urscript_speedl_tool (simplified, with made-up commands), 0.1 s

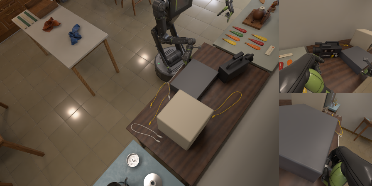R 282 1471 1093, 20 96 -20, -69 -1 -73, 0, tips 15 36 105, 19 56 108, 6 46 62, -10 44 55, -22 42 51. L 602 1209 1387, -58 71 -40, -57 0 82, 70, tips 15 12 123, 15 -103 125, 6 -43 75, -10 -40 67, -21 -39 61. Base. Camera 1501, -12 87 48, 99 14 0

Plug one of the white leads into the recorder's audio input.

right: speedl(in_tool([-0.030, 0.012, -0.007, 0.00, 0.00, 0.00]), a=5)
right: rq_move(255)
right: set_thumb([-0.031, -0.140, 0.070])
right: set_index([-0.031, 0.130, 0.080])
right: set_middle([0.000, 0.000, 0.000])
right: set_ring([0.000, 0.000, 0.000])
right: set_little([0.000, 0.000, 0.000])
left: speedl(in_tool([0.010, -0.004, 0.097, 0.14, -0.04, 0.02]), a=5)
left: rq_move(124)
left: set_thumb([0.000, 0.000, 0.000])
left: set_index([0.000, 0.000, 0.000])
left: set_middle([0.000, 0.000, 0.000])
left: set_ring([0.003, 0.002, -0.010])
left: set_little([0.000, 0.000, 0.000])
set_base([0.000, 0.000, 0.00])
